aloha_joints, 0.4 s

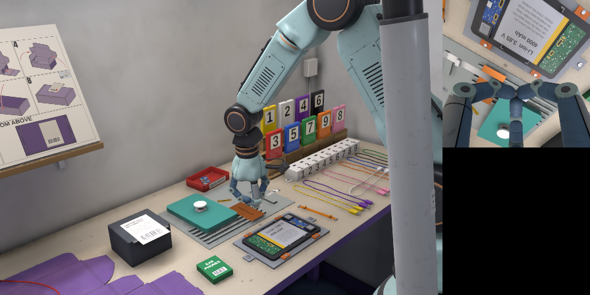R joints -5 17 117 -12 37 -74, 402 14 885, 1 -10 -99, 3 99 -10, 5, tips 0 -11 131, 9 5 132, -10 5 132. Torso joints 230. Base. Camera -254 700 1426, 69 -62 -37, -68 -73 -5
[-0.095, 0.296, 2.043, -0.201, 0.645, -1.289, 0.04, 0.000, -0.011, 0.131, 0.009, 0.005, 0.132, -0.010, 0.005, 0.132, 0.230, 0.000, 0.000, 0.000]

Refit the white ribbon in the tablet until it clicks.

[-0.147, 0.272, 2.248, -0.274, 0.489, -1.156, 0.00, 0.000, -0.010, 0.131, 0.006, 0.004, 0.130, -0.007, 0.004, 0.130, 0.230, 0.000, 0.000, 0.000]
